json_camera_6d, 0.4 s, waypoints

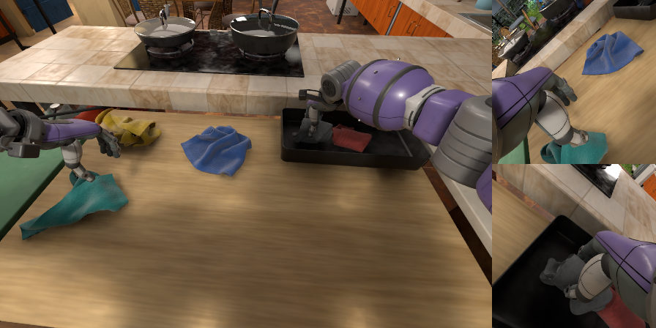R 205 -109 691, -1 75 66, 6 -66 75, 24, tips 15 28 124, 21 67 125, 4 67 125, -13 63 121. L -313 0 469, 0 66 75, -29 72 -63, 56, tips 15 -11 124, 21 -82 125, 3 -83 125, -12 -83 121. Base. Head 0 49. Camera 1305, 0 -66 -75
{"right": {"position": [0.205, -0.109, 0.691], "rotation": [-0.998, -0.045, 0.042, 0.061, -0.658, 0.751], "gripper": 0.024, "thumb": [0.015, 0.028, 0.124], "index": [0.021, 0.067, 0.125], "middle": [0.004, 0.067, 0.125], "ring": [-0.013, 0.063, 0.121]}, "left": {"position": [-0.313, 0.000, 0.469], "rotation": [0.957, 0.218, -0.193, -0.291, 0.719, -0.631], "gripper": 0.056, "thumb": [0.015, -0.011, 0.124], "index": [0.021, -0.082, 0.125], "middle": [0.003, -0.083, 0.125], "ring": [-0.012, -0.083, 0.121]}, "base": [0.000, 0.000, 0.000], "head": [0.001, 0.850]}

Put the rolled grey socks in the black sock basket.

{"right": {"position": [0.201, -0.095, 0.692], "rotation": [-0.998, -0.041, 0.045, 0.061, -0.607, 0.793], "gripper": 0.023, "thumb": [0.015, 0.029, 0.124], "index": [0.021, 0.067, 0.125], "middle": [0.004, 0.068, 0.125], "ring": [-0.013, 0.063, 0.122]}, "left": {"position": [-0.313, 0.000, 0.469], "rotation": [0.957, 0.218, -0.193, -0.291, 0.719, -0.631], "gripper": 0.056, "thumb": [0.015, -0.011, 0.124], "index": [0.021, -0.082, 0.125], "middle": [0.004, -0.082, 0.125], "ring": [-0.013, -0.083, 0.122]}, "base": [0.000, 0.000, 0.000], "head": [0.002, 0.849]}
